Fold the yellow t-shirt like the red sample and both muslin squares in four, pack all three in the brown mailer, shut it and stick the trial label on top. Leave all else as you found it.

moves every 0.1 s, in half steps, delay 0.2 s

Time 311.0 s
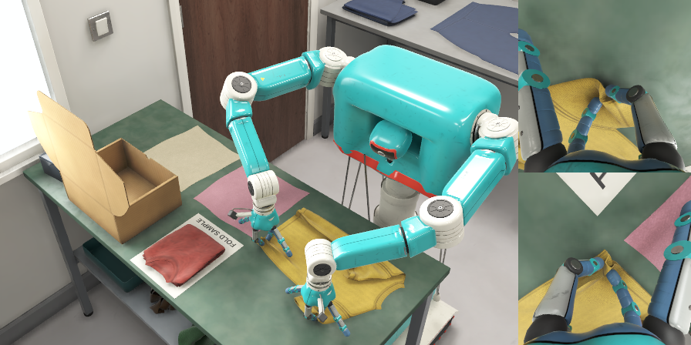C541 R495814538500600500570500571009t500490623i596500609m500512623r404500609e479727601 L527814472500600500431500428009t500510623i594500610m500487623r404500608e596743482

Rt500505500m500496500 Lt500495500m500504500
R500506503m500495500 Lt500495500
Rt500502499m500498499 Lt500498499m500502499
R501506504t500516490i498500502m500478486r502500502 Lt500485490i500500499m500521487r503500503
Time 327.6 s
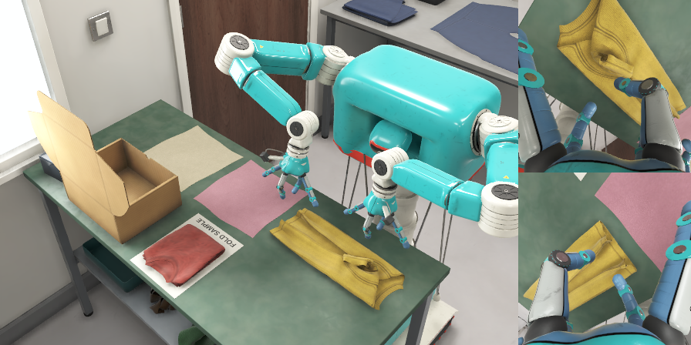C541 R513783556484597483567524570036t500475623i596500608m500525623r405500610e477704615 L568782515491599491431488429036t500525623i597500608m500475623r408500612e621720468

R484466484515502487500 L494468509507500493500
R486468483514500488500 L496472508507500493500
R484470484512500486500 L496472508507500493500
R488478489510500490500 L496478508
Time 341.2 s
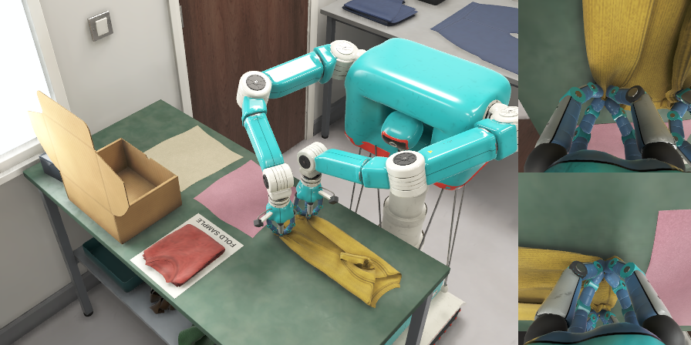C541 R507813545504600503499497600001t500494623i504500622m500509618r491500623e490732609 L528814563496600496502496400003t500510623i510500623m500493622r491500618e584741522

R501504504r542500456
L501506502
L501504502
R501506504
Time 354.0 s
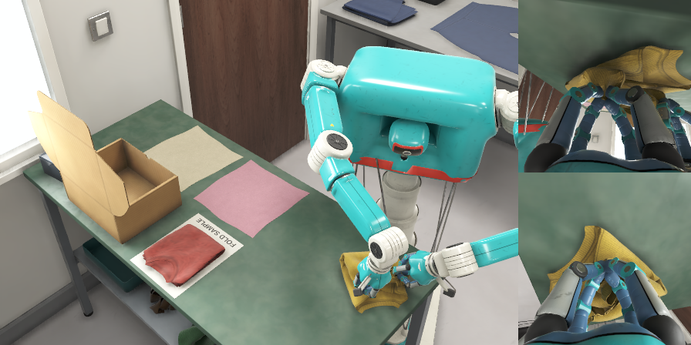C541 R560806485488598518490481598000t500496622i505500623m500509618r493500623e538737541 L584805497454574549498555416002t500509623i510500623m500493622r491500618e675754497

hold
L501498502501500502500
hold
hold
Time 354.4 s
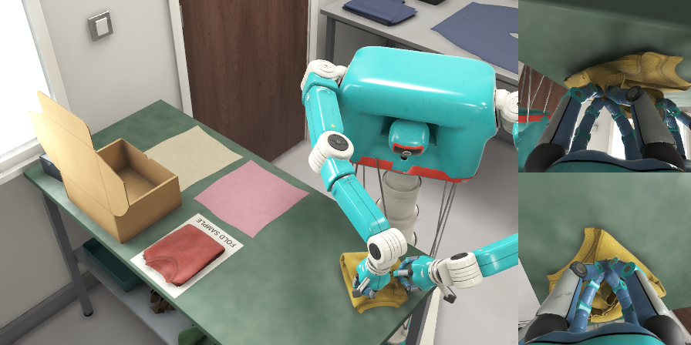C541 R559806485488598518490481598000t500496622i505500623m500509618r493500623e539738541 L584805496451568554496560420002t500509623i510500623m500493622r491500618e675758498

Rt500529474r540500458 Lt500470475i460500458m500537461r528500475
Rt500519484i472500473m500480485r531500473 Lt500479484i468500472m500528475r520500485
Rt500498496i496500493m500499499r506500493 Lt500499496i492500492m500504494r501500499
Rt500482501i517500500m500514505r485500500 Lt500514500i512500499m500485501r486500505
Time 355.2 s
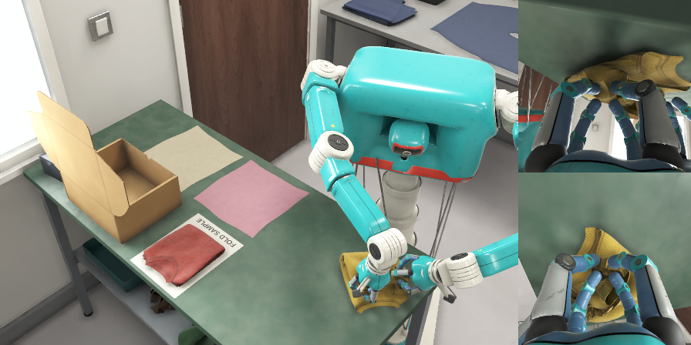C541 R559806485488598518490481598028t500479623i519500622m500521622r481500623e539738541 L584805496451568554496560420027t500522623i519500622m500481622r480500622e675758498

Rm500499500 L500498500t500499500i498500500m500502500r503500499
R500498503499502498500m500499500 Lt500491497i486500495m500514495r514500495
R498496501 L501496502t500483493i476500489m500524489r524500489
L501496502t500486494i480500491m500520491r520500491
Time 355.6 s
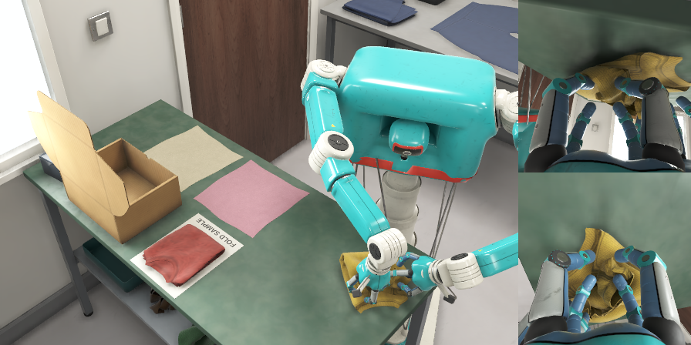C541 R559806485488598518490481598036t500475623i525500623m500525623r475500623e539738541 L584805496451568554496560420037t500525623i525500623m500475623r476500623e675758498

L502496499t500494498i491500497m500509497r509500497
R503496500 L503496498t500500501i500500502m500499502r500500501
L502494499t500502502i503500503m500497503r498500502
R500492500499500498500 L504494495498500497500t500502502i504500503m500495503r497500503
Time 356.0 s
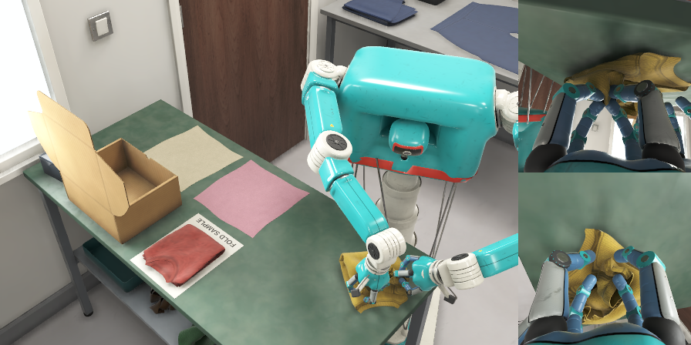C541 R559806485489598518491481598036t500476623i525500623m500525623r475500623e538737541 L585805496451568554496560420010t500514619i509500617m500491617r490500618e675758498

R499488498498500497500 L506490491497500495500i504500503m500495503r496500503
R498480497498500497500 L510484483494502495500t500501501i504500502
R500472493497500495500 L514480475491502494500t500501501i503500502m500497502r497500502
R500464493494500495500 L515474472490500492500
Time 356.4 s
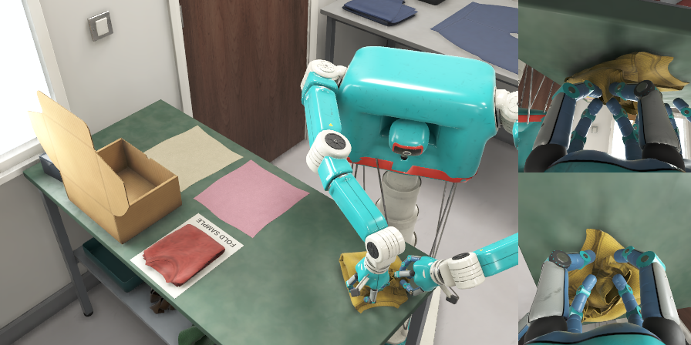C541 R559805484490598517491482598036t500476623i525500623m500525623r475500623e537737541 L585804494452570553497559419017t500517621i513500621m500486620r487500621e675756498

R498462497494502495500 L514468478489500491500t500501501i502500501m500498501r498500501
R493456505494508495500 L508462490480506489500t500507501i510500501m500491501r490500501
R490452514491512494500 L506456501472512488500m500491501
R481448525490514492500 L504448509469514487500m500492501r492500501
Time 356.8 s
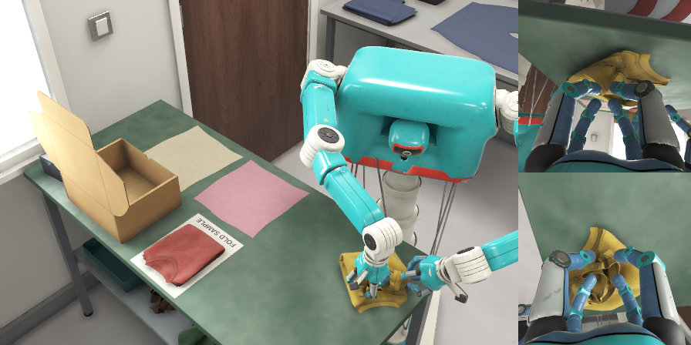C541 R559798483495599513491486599036t500476623i525500623m500525623r475500623e533732541 L589799488457577547499552414020t500518622i516500622m500484622r484500622e675750496

R475446534490516492500 L506444513468516486500m500496501
R472446540490518492500 L509444513470516485500
R473448541491518494500 L506444513470514485500
R474452540493514497500 L504448512474514484500
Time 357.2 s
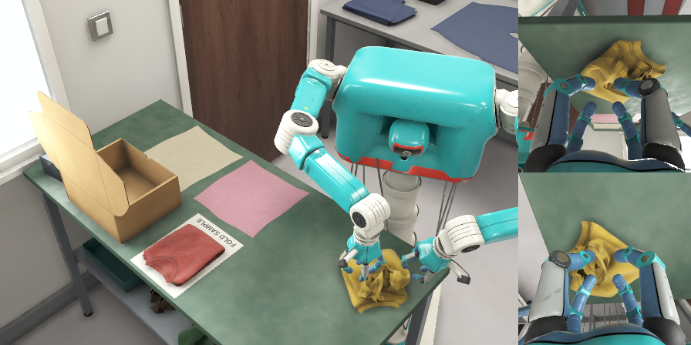C541 R554787488501600506502494600036t500476623i525500623m500525623r475500623e517722544 L590788489471590532493531405035t500524623i525500623m500476623r476500623e675739494

R476456539498512501500 L501452512478514483500
R475460537501512502500 L498456514481512484500
R477462536498512501500 L494460516482512485500
R478464538498512501500 L493462517484512487500
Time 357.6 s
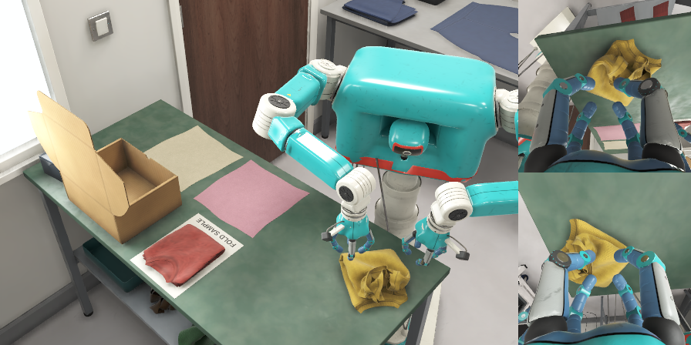C541 R548777496502600502513498599036t500476623i525500623m500525623r475500623e503714551 L591778491484597516486514402036t500525623i525500623m500475623r476500623e671727493

R478466538500510503500 L492462516485510486500
R478470535500510503500 L493466515485508486500
R479474532500508500500 L493470515486508488500
R488482521500504500500 L495480511493506493500
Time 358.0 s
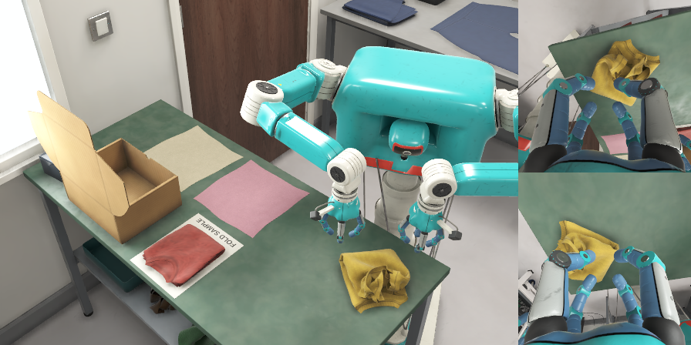C541 R543770504501600500522500598036t500476623i525500623m500525623r475500623e495708557 L590770494496600505479504402036t500525623i525500623m500475623r476500623e665719494

hold
hold
R501498502
Rt500504500i495500500m500495500r503500500 L500498503t500496500i497500500m500504500r504500500
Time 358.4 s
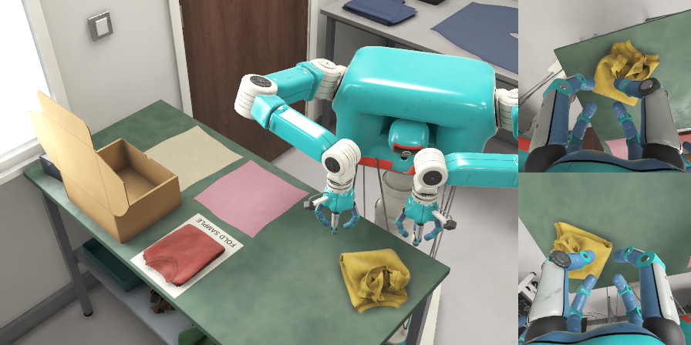C541 R541767507501600500524500597036t500476623i525500623m500525623r475500623e492705561 L589767495500600501476501403036t500525623i525500623m500475623r476500623e661715495

R499500506498496497500t500505500r504500500 L497502507497502502500t500489500i489500500m500511500r511500500
R500506507495492493500t500505500i494500500m500495500 L494508512496504505500m500511500
R500510510494488492500t500505500i495500500m500495500r504500501 L492514516497506507500t500496498i494500498m500507497r507500497
R501512512493486490500r504500501 L489516520497506507500t500486492i479500489m500522488r522500488
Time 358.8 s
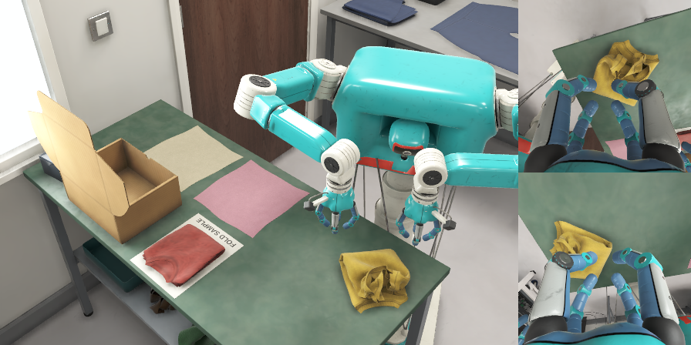C541 R541768508502600499523500597029t500479623i521500623m500521623r477500623e491706561 L589768496499600499474499403024t500518623i520500623m500480624r481500624e661715495

R502516513494484487500r505500500 L488518521496508508500t500497499i496500498m500505498r505500498
R502520513492482486500t500504498i493500497m500493497r506500497 L486522522494510509500t500488495i484500492m500516492r516500492
R502524513490480485500t500501500i499500500m500499500r502500500 L483526522494510512500t500489494i484500490m500517490r516500490
R505526514488478484500t500499500 L483526522494510512500t500504503i505500504m500494504r494500504
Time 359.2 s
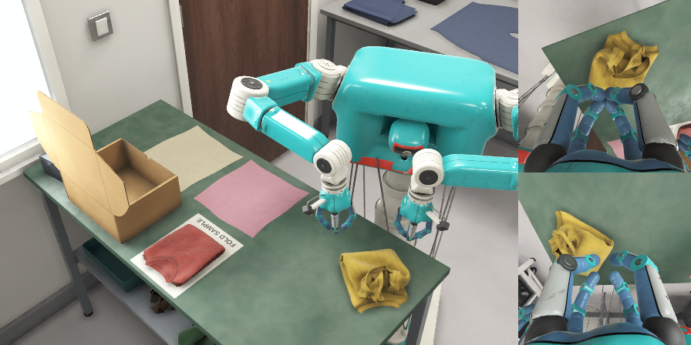C541 R541772510511599495512504599021t500483623i517500623m500517623r482500623e486709564 L586773500493600497469495405004t500510620i509500619m500492619r492500619e661717495

R505530514489476481500t500498501r499500501 L485530523494510512500t500504502i505500503m500497502r496500502
R505532514489476481500e473528524 L483532524494512512500t500506503i508500504m500494503r493500504
R505536514487476482500i501500500 L482534523492512513500i504500502m500496502
R506538513487476482500 L483534522492512513500i502500502
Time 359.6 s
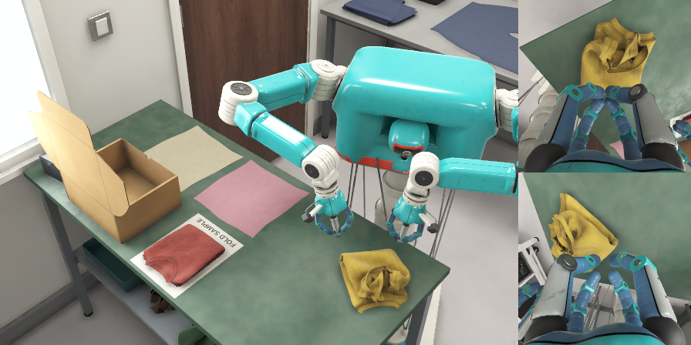C541 R542778512525596490496512599019t500483623i516500623m500516623r483500623e480715569 L582779504484599493463487408007t500511622i510500621m500490621r491500621e661721494

R506538513489476481500 L483534522495512513500
R508540511490476483500 L484534519494512512500
R508540511488478484500 L484532516491510511500
R509538509488478484500 L483532514491510511500
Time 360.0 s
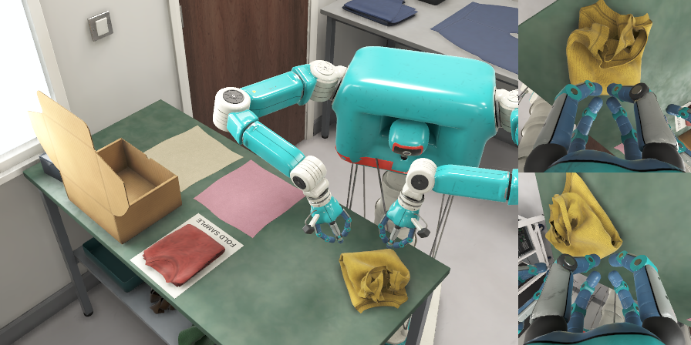C541 R544787515540591488480522596020t500483623i517500623m500516623r483500623e475723574 L578788508474596490456479413013t500514623i513500623m500487623r487500623e660727494

R509538509488482486500 L484530512492510510500
R512538506486484488500 L483530507494510509500
R512534504488486489500 L485526503495508506500
R511532502489488491500 L487522502495506506500
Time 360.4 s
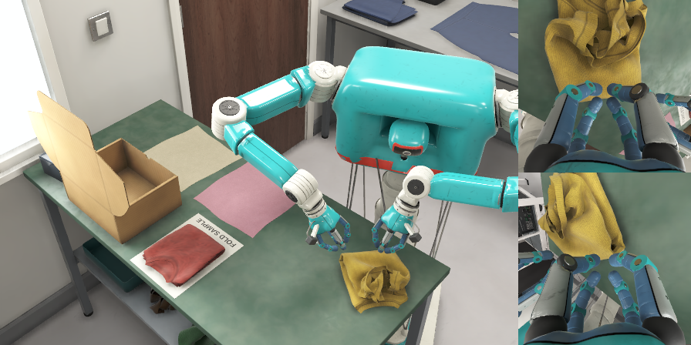C541 R546796516552584487469533589020t500483623i517500623m500516623r483500623e473733577 L574795511466593486451470418013t500514623i513500623m500487623r487500623e659733494

R510528503491490491500 L487518502495506506500e494510502
R510522503494494495500 L490516502496506505500
R504510502496496498500
R501502502
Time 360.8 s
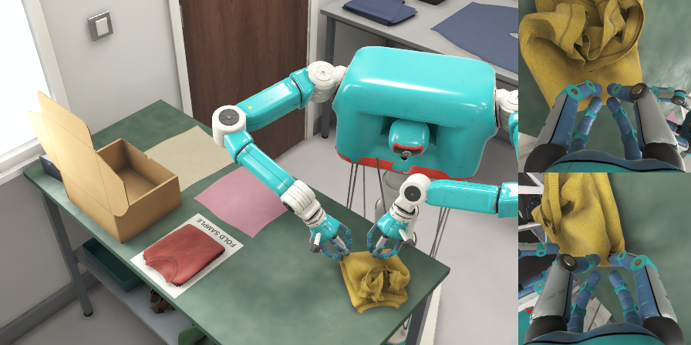C541 R548803516559579485464542583020t500483623i517500623m500516623r483500623e472740578 L570800511461591485449465422013t500514623i513500623m500487623r487500623e657737494

L501498502
hold
hold
hold
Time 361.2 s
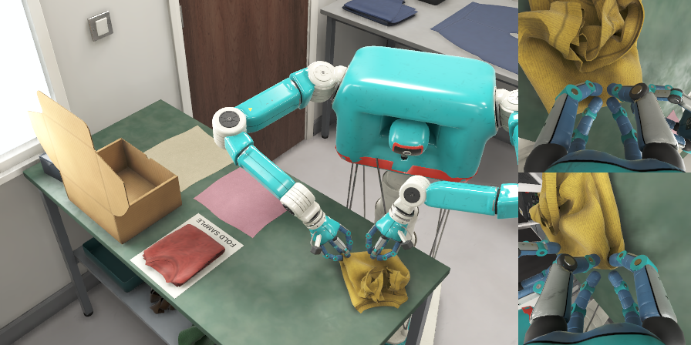C541 R549804516559579485463543582020t500483623i517500623m500516623r483500623e472742578 L570801511461591485448465422013t500514623i513500623m500487623r487500623e657738495

hold
R501498502
R507506500
R516514498
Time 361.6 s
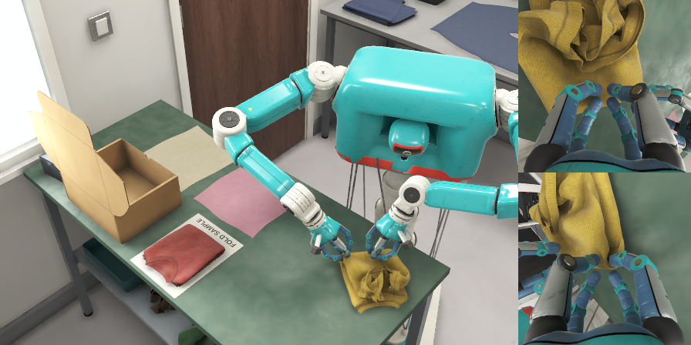C541 R549804516559579485463543582020t500483623i517500623m500516623r483500623e472742578 L570801511461591485448465422013t500514623i513500623m500487623r487500623e657738495

R522522497499500498500
R521522495
R518516497
R516514498
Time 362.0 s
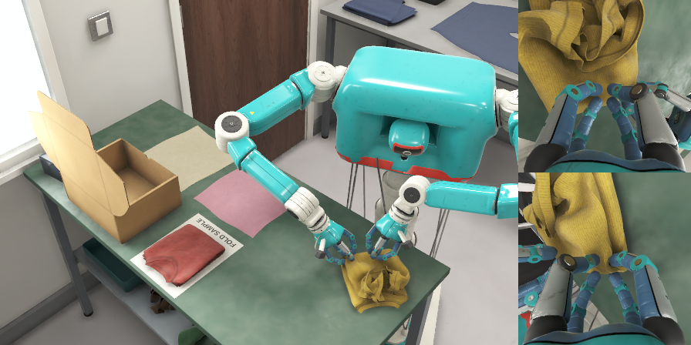C541 R552808515560579485464544582020t500483623i517500623m500516623r483500623e474744576 L570801511461591485448465422013t500514623i513500623m500487623r487500623e657738495

R512510499
R504504499
Rm500501500
hold
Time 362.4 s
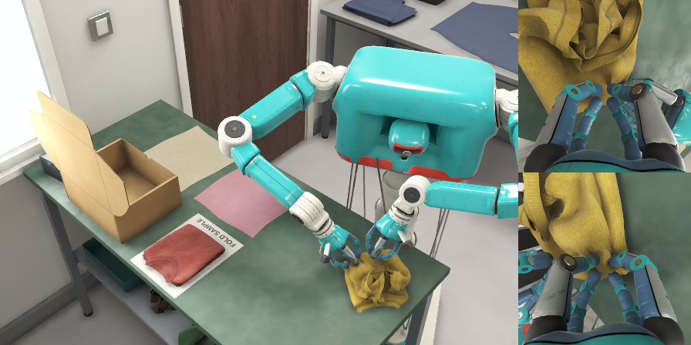C541 R555811515560579485464544582019t500483623i517500623m500516623r483500623e476747574 L570801511461591485448465422013t500514623i513500623m500487623r487500623e657738495

hold
R501500502m500502501
hold
R503500500m500503501
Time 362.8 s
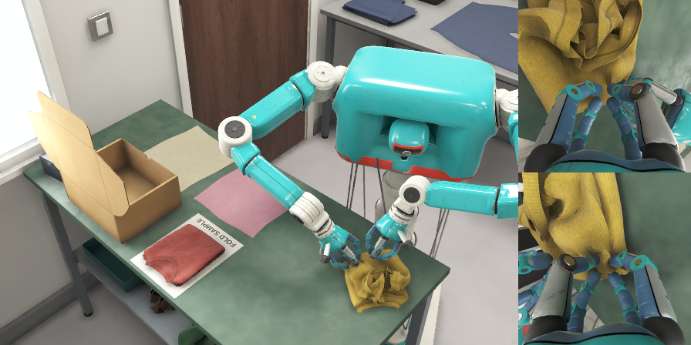C541 R555811515560579485464544582019t500483623i517500623m500516623r483500623e476747574 L570801511461591485448465422013t500514623i513500623m500487623r487500623e657738495

hold
hold
R501502502
Rt500501500
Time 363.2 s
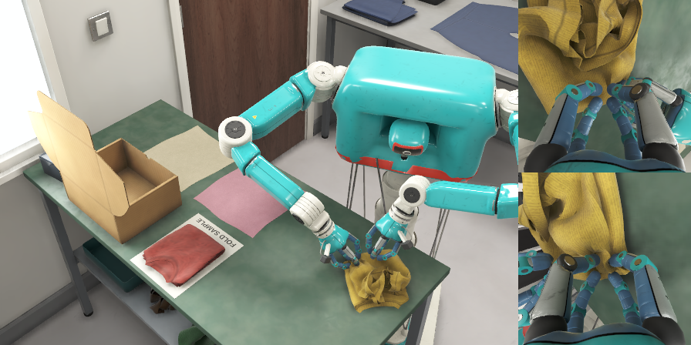C541 R555811515560579485464544582019t500483623i517500623m500516623r483500623e476747574 L570801511461591485448465422013t500514623i513500623m500487623r487500623e657738495

hold
Rm500503502
Rm500504502
Rt500499500
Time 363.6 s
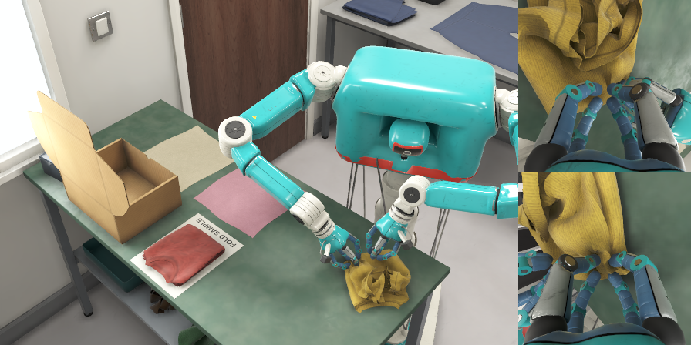C541 R555811515560579485464544582018t500484623i516500623m500516622r483500623e476747574 L570801511461591485448465422013t500514623i513500623m500487623r487500623e657738495

hold
Rm500504502
L500504500
Ri501500501 L500514500
Rt500500501 L501518502
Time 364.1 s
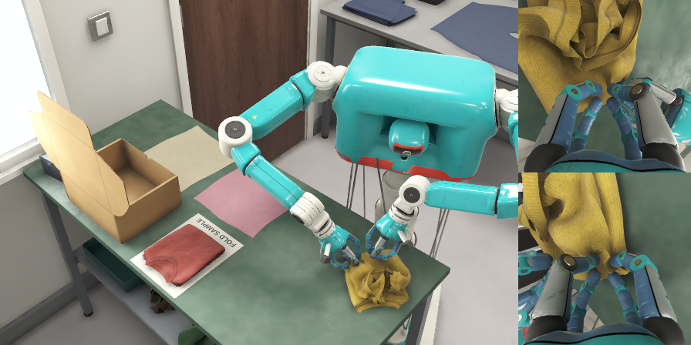C541 R555811515560579485464544582019t500483623i516500623m500516623r483500623e476747574 L570801511461591485448464422013t500514623i513500623m500487623r487500623e657738495

Rm500505502 L501518502
L500516500
L502516499
Ri502500500 L502516496
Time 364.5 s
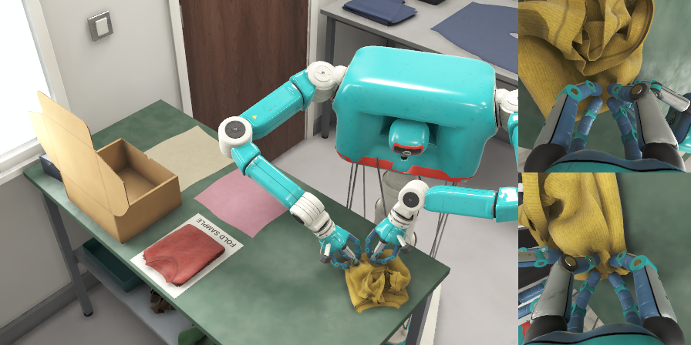C541 R555811515560579485464544582019t500483624i516500623m500516623r483500623e476747574 L570806511461591485448465422013t500514623i513500623m500487623r487500623e657741495

Rt500499500m500505503 L503514490
L503510483
L505504477
Rt500500499 L505500477
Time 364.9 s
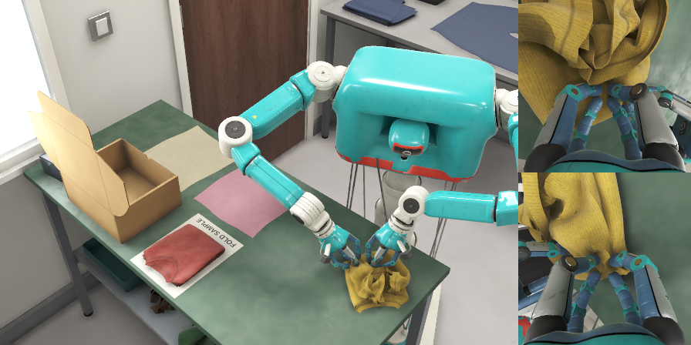C541 R555811515560579484464544582019t500483624i517500623m500516623r483500623e476747574 L570809509461591485448465422013t500514623i513500623m500487623r487500623e657743495

Rm500506502 L505498477
L507498478
Ri501500501 L507498478i501500500
L505498477
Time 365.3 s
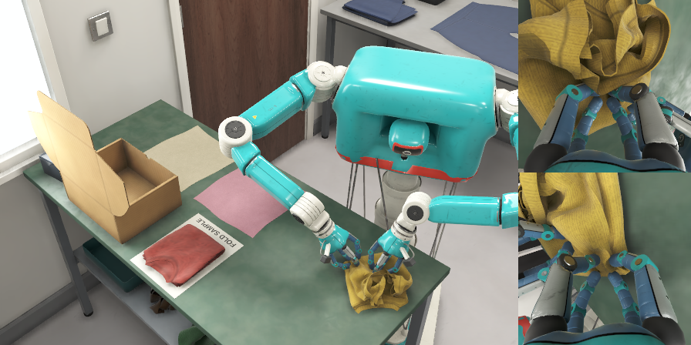C541 R555811515560579484464544582019t500483623i517500623m500516623r483500623e476747574 L571810504461591485448465422013t500514623i512500623m500487623r487500623e660743495

L505498477
L505500479
Rm500507502 L505498479i502500501
L505498479i503500501
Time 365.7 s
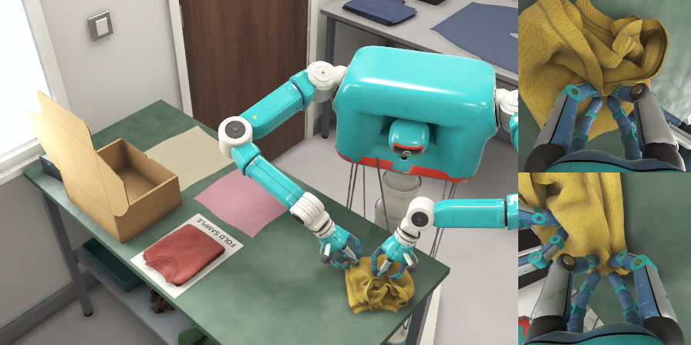C541 R555811515560579484464544582020t500483623i517500623m500516623r483500623e476747574 L573810499461591485448465422013t500514623i512500623m500487623r487500623e662743495

L505498479e506492498
L505498482
L505498482
L504500485i502500501
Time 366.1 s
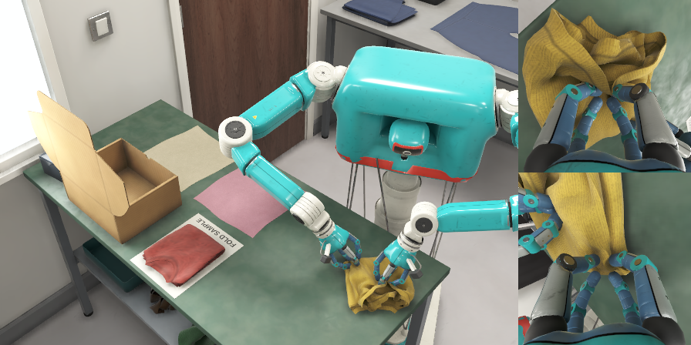C541 R555811514560579484464544582020t500483623i517500623m500517623r483500623e476747574 L574810494460591485448464422013t500514623i513500623m500487623r487500623e663742494

L505500487
L503498493
L500498497
hold
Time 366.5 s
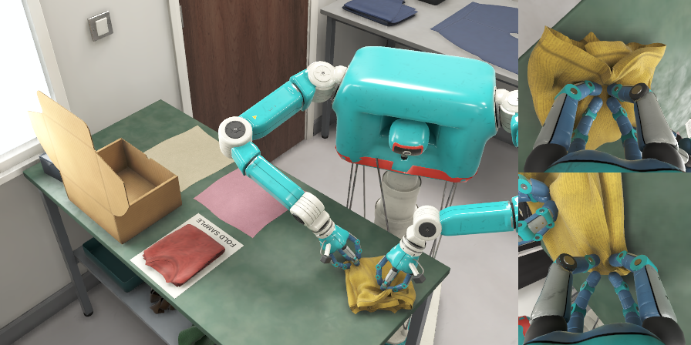C541 R555811514560579484464544582020t500483623i517500623m500517623r483500623e476747574 L574810491460591485448465422013t500514623i514500623m500487623r487500623e664741494

hold
Li500500501
Li500500501
Li499500500
hold
Li500500499
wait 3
L501498494
Ri501500500 L502498486m500499500
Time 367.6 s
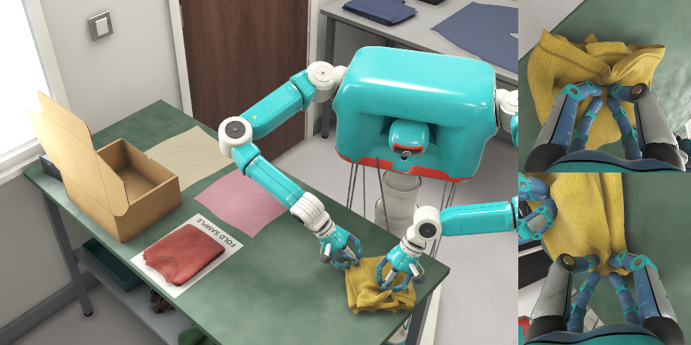C541 R555811514560579484464544582020t500483623i517500623m500517623r483500623e476747574 L574810491460591485448465422013t500514623i513500623m500487623r487500623e664741494

L502500482
L501500480
L501498477
L501498477
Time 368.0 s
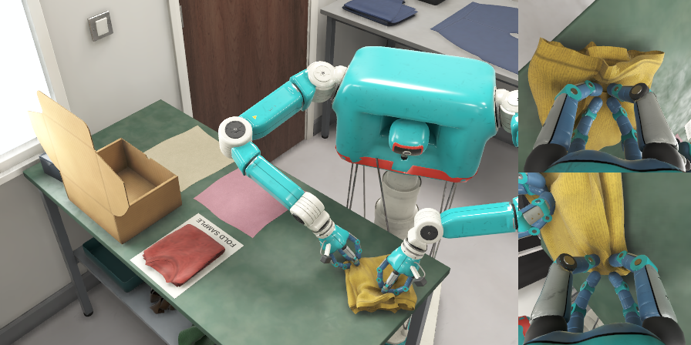C541 R555811514560579484464544582020t500483623i517500623m500517623r483500623e476747574 L575810489460591485448465422013t500514623i513500623m500487623r487500623e665741494

L501498477
L501498477
L501498477
L502498479m500501500
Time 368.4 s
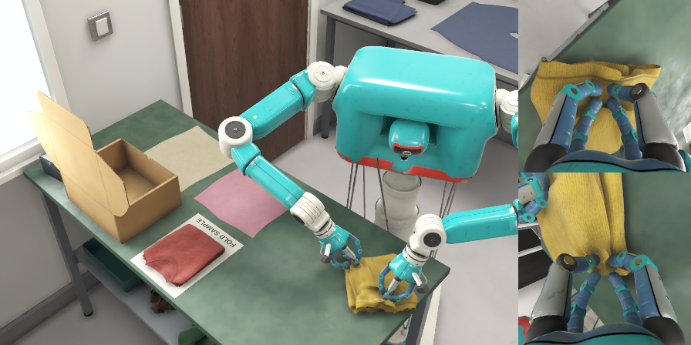C541 R555811514560579484464544582020t500483623i517500623m500517623r483500623e476747574 L575811483460591485448465422014t500514623i513500623m500486623r487500623e665741494

Ri501500501 L501498480
L501496480
L502490482
L503482483
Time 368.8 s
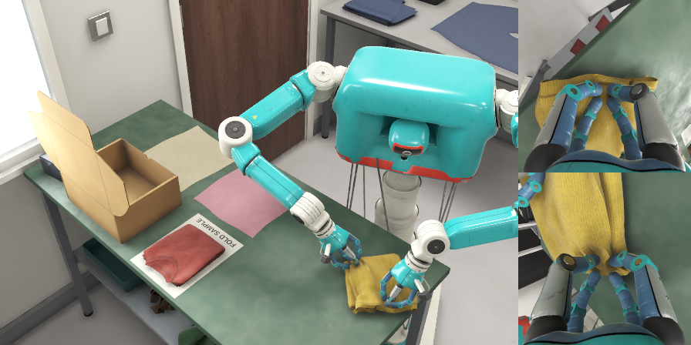C541 R555811514560579484464544582020t500483623i517500623m500517623r483500623e476747574 L575811478460591485448464422013t500514623i513500623m500487623r487500623e665741494

L501476484
L501476487
L501484492
hold
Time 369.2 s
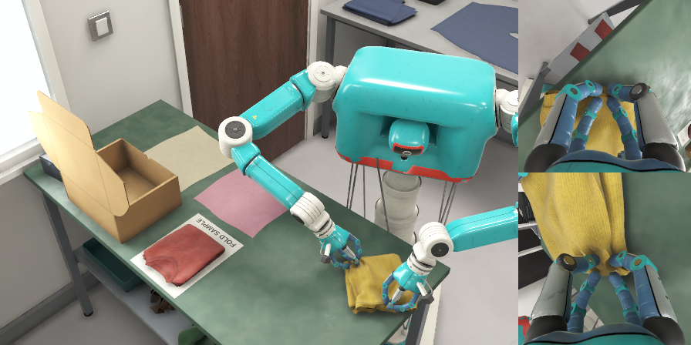C541 R555811514560579484464544582020t500483623i517500623m500517623r483500623e476747574 L575808475460591485448464422013t500514623i513500623m500487623r487500623e665740494

hold
hold
hold
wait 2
R489482505t500494500i509500500m500513502r494500500 L502488503500500497500t500506500i506500500m500493500r493500500
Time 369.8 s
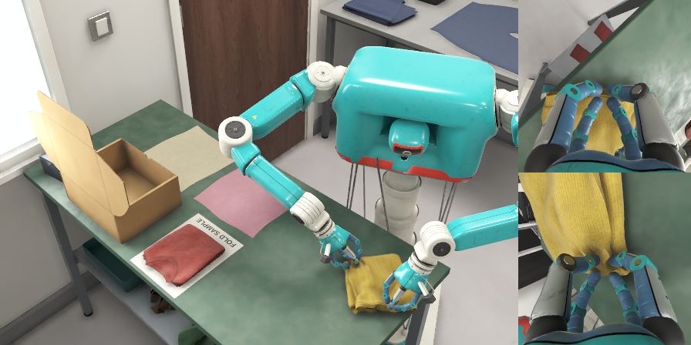C541 R555811514560579484464544582020t500483623i517500623m500517623r483500623e476747574 L575806473460591485449464422013t500514623i513500623m500487623r487500623e665739494

R481460508t500492501i512500500m500516502r492500500 L505478504503498493500t500511500i511500500m500488500r488500500
R477446506501500502500i510500499m500511500 L506470505504494492500
R478442503503502505500i503500500m500501499 L507466507506494491500
R483442500507510510500t500499500m500496498 L509464509506494491500
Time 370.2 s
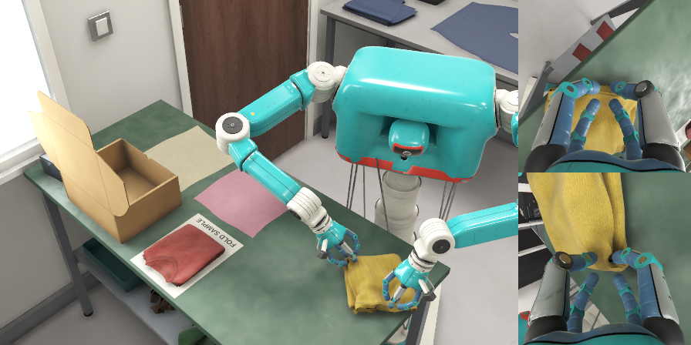C541 R553806515560579485464544582037t500477623i524500623m500528625r478500623e475745576 L576803474463592486448467421026t500521623i519500623m500481623r480500623e665738494

R487442495510518515500m500495499 L509460509508492490500
R488442494511522519500 L510456510508492487500e486464500
R487438492513526522500i499500500 L511452512508490487500
R487438492515526521500 L510454515508488487500
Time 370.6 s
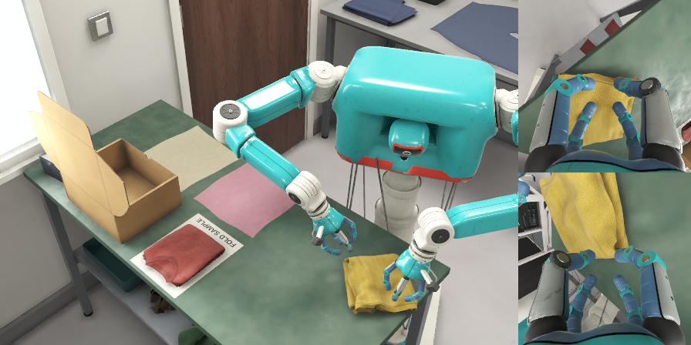C541 R549794515551584485468535588037t500475623i525500623m500526623r475500623e473735576 L578796475471595489451475417035t500524623i524500623m500475623r475500623e664732494

R490440490515526521500 L513454515507488485500
R490444490515526521500 L510454515507486485500
R490450492513526522500 L508454519506486488500
R493458493513526522500 L507456520506486488500
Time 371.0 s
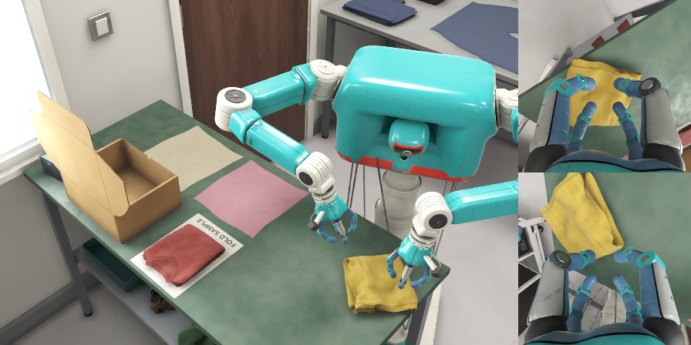C541 R545782512534593486482521596036t500475623i525500623m500525623r475500623e476722572 L581786478482598492456485411036t500525623i524500623m500475623r475500623e661725494

R495462493515524521500 L508460519506486488500
R495470493514522520500 L507462520506486488500
R495478496511522519500 L507466520505486489500
R498484497510520517500 L505470518506488491500
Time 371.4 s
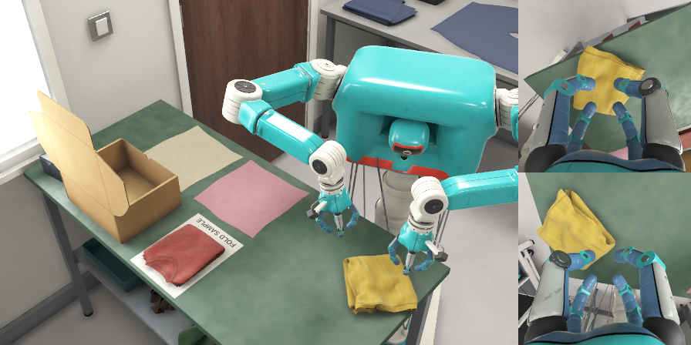C541 R543773511516598492498509600036t500475623i525500623m500525623r475500623e483712567 L582777482491600496465493406036t500525623i524500623m500475623r475500623e658719495

R499486498510516515500 L504472517504490492500
R500492500508514511500 L503478515504492492500
R500494500506512508500 L502482513503494493500
R500496500503506505500
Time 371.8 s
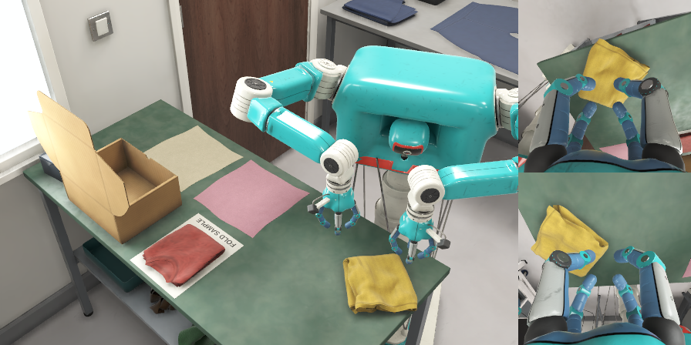C541 R542771510503600498512501599036t500475623i525500623m500525623r475500623e489708562 L584771486498600499473498404036t500525623i524500623m500475623r475500623e656714496

L501494502
hold
hold
hold
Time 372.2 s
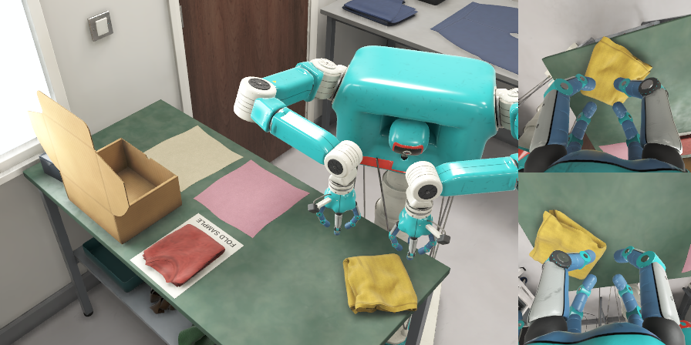C541 R542770510500600501516499599036t500475623i525500623m500525623r475500623e491707561 L584770487500600500475500403036t500525623i524500623m500475623r475500623e655713496

B499500504
B498500510
B497500519
L502496503 B495500527
L504496502 B494501534
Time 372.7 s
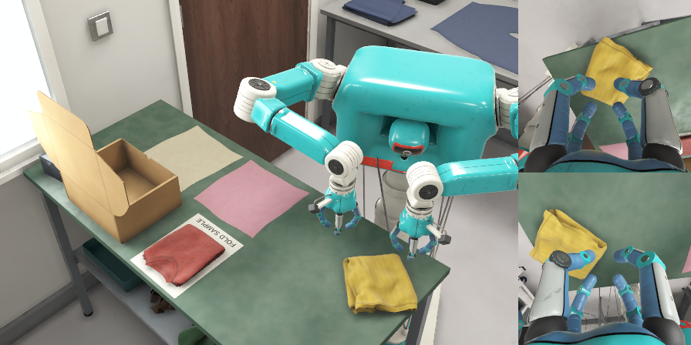C541 R543770509500600501515499599036t500475623i525500623m500525623r475500623e491707560 L585770487501600500476500403036t500525623i524500623m500475623r475500623e656713497

B493502540
R502498499 B491504547
R503498500 L501498502 B490505555
B489506564
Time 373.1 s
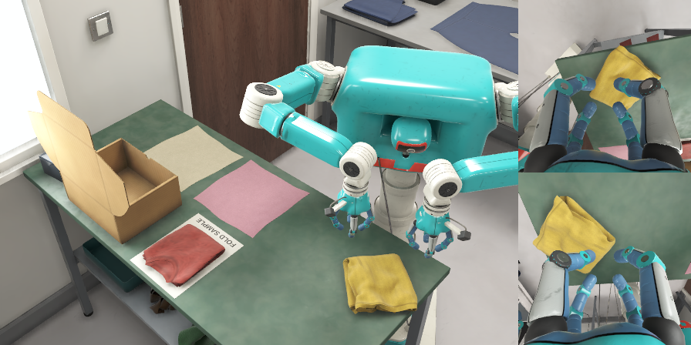C541 R552770507500600500505500600036t500475623i525500623m500525623r475500623e496707552 L596770488500600500485500401036t500525623i524500623m500475623r475500623e666713505

B488508571
R500498500 B487510580
L501498502500498500500 B487512590
R503498500 B487513597
